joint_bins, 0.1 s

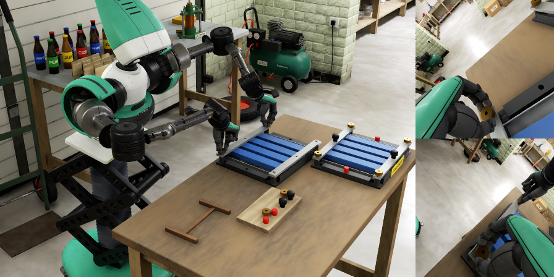R joints 106 35 -91 108 108 -56 -29, 439 39 61, -1 0 -100, -11 99 0, 17, tips 15 31 124, 24 62 124, 6 64 125, -10 40 62, -21 39 56. L joints 129 59 -117 116 70 -103 128, 502 316 62, 0 0 -100, -24 -97 0, 17, tips 17 -32 124, 23 -64 125, 6 -64 125, -10 -40 63, -21 -39 57. Torso joints 146. Base. Camera 1132 -1455 940, -40 80 -45, 90 45 0

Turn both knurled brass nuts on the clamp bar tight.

139 131 118 141 101 136 183 6 128 128 128 128 128 128 128 128 128 128 128 128 127 128 127 131 142 127 138 116 143 97 4 128 128 128 128 129 128 127 129 128 128 128 127 128 128 128 127 128 128 128
